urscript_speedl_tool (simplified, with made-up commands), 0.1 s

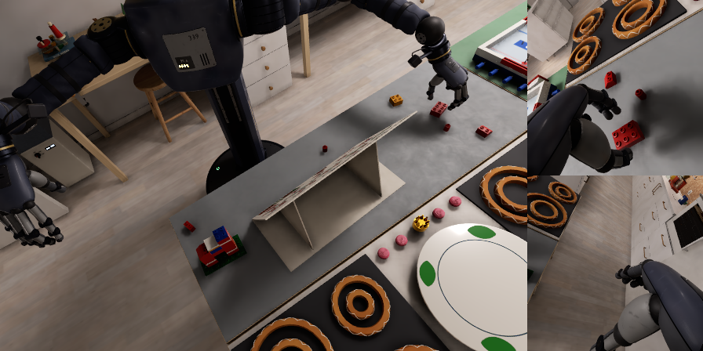R -504 461 264, 0 100 0, 29 0 -96, 96, tips 15 -12 123, 21 106 124, 4 106 125, -13 107 122, -28 104 102. L 441 743 708, 0 100 0, -72 0 69, 52, tips 15 -14 124, 24 -80 125, 6 -80 125, -10 -40 66, -21 -39 60. Base. Camera 796, -15 83 54, 98 17 0

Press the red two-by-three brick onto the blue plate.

right: speedl(in_tool([0.000, 0.000, 0.000, 0.00, 0.00, 0.00]), a=5)
right: rq_move(0)
right: set_thumb([0.000, 0.000, 0.000])
right: set_index([0.000, 0.000, 0.000])
right: set_middle([0.000, 0.000, 0.000])
right: set_ring([0.000, 0.000, 0.000])
right: set_little([0.000, 0.000, 0.000])
left: speedl(in_tool([-0.001, 0.000, 0.065, 0.00, 0.00, 0.00]), a=5)
left: rq_move(144)
left: set_thumb([0.000, 0.000, 0.000])
left: set_index([0.000, 0.000, 0.000])
left: set_middle([0.000, 0.000, 0.000])
left: set_ring([0.000, 0.000, 0.000])
left: set_little([0.000, 0.000, 0.000])
set_base([0.000, 0.000, 0.00])
